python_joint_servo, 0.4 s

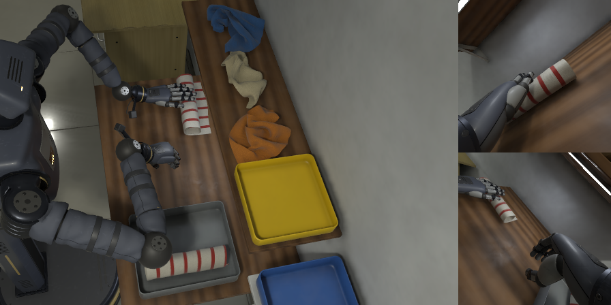R joints 73 25 -90 123 32 -84 80, 448 20 1013, 8 3 -100, 94 34 9, 26, tips 15 26 124, 21 67 125, 4 67 125, -12 68 122, -27 70 109. L joints 59 67 -109 103 -40 -44 126, 545 334 877, 52 -2 -85, -85 5 -52, 29, tips 53 -105 74, 27 -143 97, 4 -154 102, -18 -145 97, -40 -123 85. Torso joints 780. Base. Camera 297 -816 2424, 23 50 -84, 97 -23 12
right.servo_j([1.272, 0.434, -1.573, 2.155, 0.552, -1.464, 1.390])
right.gripper.move(0.026)
right.move_thumb(0.015, 0.026, 0.124)
right.move_index(0.021, 0.067, 0.125)
right.move_middle(0.004, 0.067, 0.125)
right.move_ring(-0.012, 0.068, 0.122)
right.move_little(-0.027, 0.070, 0.109)
left.servo_j([1.034, 1.161, -1.898, 1.806, -0.693, -0.771, 2.202])
left.gripper.move(0.029)
left.move_thumb(0.053, -0.105, 0.074)
left.move_index(0.027, -0.143, 0.097)
left.move_middle(0.004, -0.154, 0.102)
left.move_ring(-0.018, -0.145, 0.097)
left.move_little(-0.040, -0.123, 0.085)
torso.move(0.780)
base.move(0.000, 0.000, 0.000)

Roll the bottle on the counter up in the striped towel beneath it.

right.move_index(0.021, 0.067, 0.126)
right.move_ring(-0.012, 0.067, 0.122)
right.move_little(-0.027, 0.069, 0.109)
left.servo_j([1.029, 1.159, -1.897, 1.800, -0.698, -0.771, 2.207])
left.move_thumb(0.056, -0.104, 0.074)
left.move_index(0.027, -0.144, 0.097)
left.move_middle(0.004, -0.154, 0.101)
left.move_ring(-0.018, -0.144, 0.098)
